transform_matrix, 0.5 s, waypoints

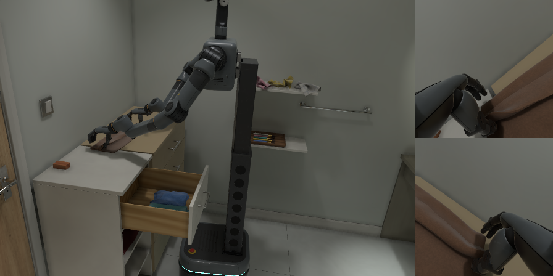R 592 -174 990, 34 -7 -94, 92 -20 34, 58, tips 17 9 124, 27 84 125, 6 83 125, -16 84 121. L 681 162 991, 34 -6 -94, -92 15 -35, 57, tips 17 -10 124, 27 -84 125, 6 -83 125, -16 -84 121. Base. Camera -30 1776 1735, 6 -92 -38, -99 -9 5
right matrix: 0.209 0.918 0.336 0.592 0.978 -0.197 -0.070 -0.174 0.002 0.343 -0.939 0.990; gripper: 0.058; thumb: 0.017 0.009 0.124; index: 0.027 0.084 0.125; middle: 0.006 0.083 0.125; ring: -0.016 0.084 0.121
left matrix: -0.166 -0.925 0.343 0.681 -0.986 0.155 -0.060 0.162 0.002 -0.348 -0.937 0.991; gripper: 0.057; thumb: 0.017 -0.010 0.124; index: 0.027 -0.084 0.125; middle: 0.006 -0.083 0.125; ring: -0.016 -0.084 0.121
base: 0.000 0.000 0.000

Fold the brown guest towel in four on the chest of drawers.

right matrix: 0.210 0.973 0.100 0.587 0.978 -0.209 -0.019 -0.172 0.002 0.102 -0.995 0.994
left matrix: -0.173 -0.978 0.115 0.673 -0.985 0.172 -0.021 0.164 0.000 -0.117 -0.993 0.996; index: 0.027 -0.084 0.124; ring: -0.016 -0.083 0.121
